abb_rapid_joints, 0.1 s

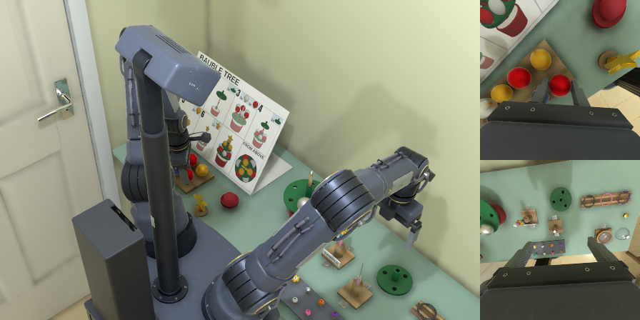R joints 6 17 5 98 -23 66 10, 445 -276 280, 0 0 -100, -2 -100 0, 110. L joints 35 29 -9 126 -11 12 -76, 301 376 52, 10 -9 -99, -69 -73 0, 43. Torso joints 557. Base. Camera -499 -785 1497, 47 54 -70, 76 -65 2
T_ROB_R: MoveAbsJ [5.8,17.2,5.1,97.8,-23.5,66.4,9.8], vmax, fine, tool0;
T_ROB_R: g_MoveTo 110.0;
T_ROB_L: MoveAbsJ [35.2,28.6,-9.2,126.0,-11.2,11.5,-76.5], vmax, fine, tool0;
T_ROB_L: g_MoveTo 43.3;
Set_torso [556.8];
Set_base [0.0,0.0,0.0];

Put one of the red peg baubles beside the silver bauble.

T_ROB_L: MoveAbsJ [30.2,20.8,-10.4,127.3,-11.6,18.8,-73.8], vmax, fine, tool0;
T_ROB_L: g_MoveTo 33.6;
Set_base [0.1,-0.1,0.0];
